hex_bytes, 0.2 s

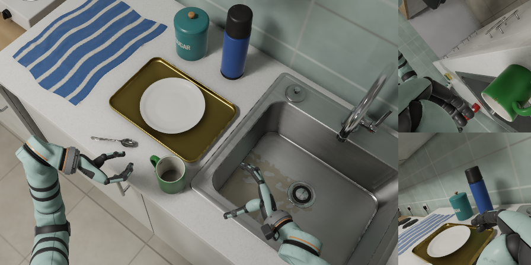R 92 894 327, -87 38 31, 32 -3 95, 81, tips 13 -24 96, 17 103 96, 4 103 98. L -169 930 413, 77 27 58, -52 -25 81, 22, tips 12 -22 105, 18 -56 105, 4 -56 105. Camera 1088, 1 88 47, 100 -2 0

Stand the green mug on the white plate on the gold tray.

80080080080080080000080080080080080080080080080090779389A82F6C48D3BA4800800800800800800800800800
